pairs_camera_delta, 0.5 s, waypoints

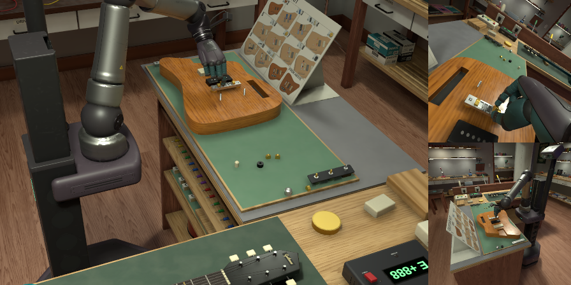R 23 -201 1798, 16 83 53, 35 45 -82, 3, tips 15 33 124, 16 59 126, 6 44 68, -10 41 61, -21 40 56. Base. Camera 1831, 2 -81 -58

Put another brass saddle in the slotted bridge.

position x=-2 y=+4 z=+4 rotation rx=+0.1 ry=+0.1 rz=-0.1 grip=-3 thumb thumb_x=+1 thumb_y=+5 thumb_z=-1 index index_x=+1 index_y=-5 index_z=-1 middle middle_x=+0 middle_y=+0 middle_z=+1 ring ring_x=+0 ring_y=-1 ring_z=+0 little little_x=+0 little_y=+0 little_z=+0 | base forward=+0 left=+0 turn_left=+0.0
